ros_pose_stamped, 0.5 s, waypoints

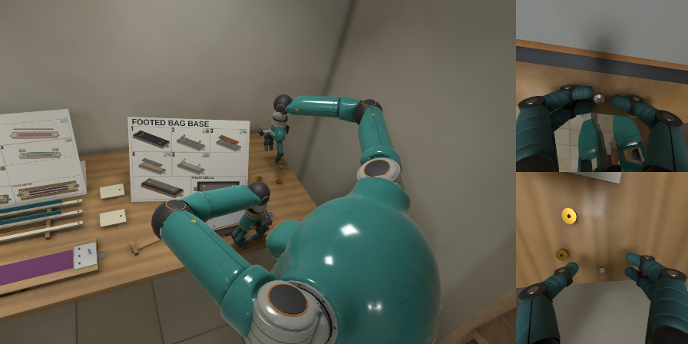R 482 -454 888, 0 -1 -100, 85 -52 1, 68, tips 0 -43 146, 12 42 146, -12 41 147. L 315 -99 800, 0 0 -100, -42 -91 0, 22, tips 0 20 130, 12 -19 131, -12 -19 131. Base. Camera -6 478 1700, 38 -65 -66, -79 -60 14
right_pose: {position: {x: 0.4816, y: -0.4536, z: 0.8877}, orientation: {x: 0.873, y: 0.488, z: -0.001, w: 0.005}}
right_gripper: {position: 0.0679}
right_thumb: {thumb_x: 0.0000, thumb_y: -0.0435, thumb_z: 0.1458}
right_index: {index_x: 0.0115, index_y: 0.0417, index_z: 0.1465}
right_middle: {middle_x: -0.0115, middle_y: 0.0414, middle_z: 0.1466}
left_pose: {position: {x: 0.3150, y: -0.0988, z: 0.7997}, orientation: {x: 0.976, y: -0.216, z: -0.001, w: 0.002}}
left_gripper: {position: 0.0220}
left_thumb: {thumb_x: 0.0000, thumb_y: 0.0202, thumb_z: 0.1296}
left_index: {index_x: 0.0115, index_y: -0.0189, index_z: 0.1308}
left_middle: {middle_x: -0.0115, middle_y: -0.0189, middle_z: 0.1307}
base: {forward: 0.0000, left: 0.0000, turn_left: 0.000}

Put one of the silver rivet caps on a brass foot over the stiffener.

right_pose: {position: {x: 0.4816, y: -0.4535, z: 0.8882}, orientation: {x: 0.873, y: 0.488, z: -0.001, w: 0.005}}
right_gripper: {position: 0.0687}
right_thumb: {thumb_x: 0.0000, thumb_y: -0.0439, thumb_z: 0.1458}
right_index: {index_x: 0.0115, index_y: 0.0421, index_z: 0.1465}
right_middle: {middle_x: -0.0115, middle_y: 0.0418, middle_z: 0.1466}
left_pose: {position: {x: 0.3152, y: -0.0988, z: 0.7987}, orientation: {x: 0.976, y: -0.216, z: -0.001, w: 0.003}}
left_gripper: {position: 0.0109}
left_thumb: {thumb_x: 0.0000, thumb_y: 0.0152, thumb_z: 0.1296}
left_index: {index_x: 0.0115, index_y: -0.0139, index_z: 0.1308}
left_middle: {middle_x: -0.0115, middle_y: -0.0139, middle_z: 0.1308}
base: {forward: 0.0001, left: 0.0000, turn_left: 0.000}
